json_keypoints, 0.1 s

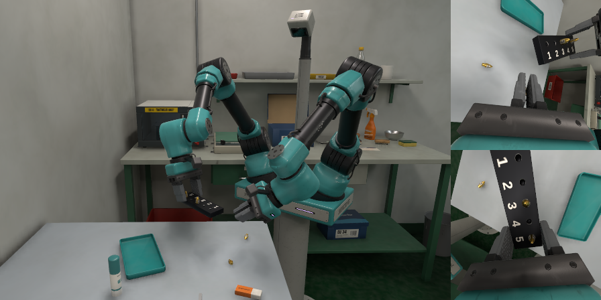R 689 -31 143, 5 31 -95, 98 -17 -1, 50. L 668 145 121, 32 -73 -60, -54 -66 52, 6. Camera 1369 606 526, -78 -57 -25, -60 80 1
{"right": {"points": [683.6, -68.1, 256.7, 654.8, -24.7, 143.1, 723.5, -36.8, 142.5]}, "left": {"points": [629.6, 232.6, 193.0, 661.1, 135.8, 128.1, 675.3, 153.3, 114.2]}}

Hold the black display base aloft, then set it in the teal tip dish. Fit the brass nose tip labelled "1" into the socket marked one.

{"right": {"points": [694.3, -72.0, 270.7, 665.8, -30.6, 157.7, 725.7, -33.0, 157.6]}, "left": {"points": [631.7, 240.5, 188.4, 666.2, 133.5, 145.3, 680.6, 143.8, 135.9]}}
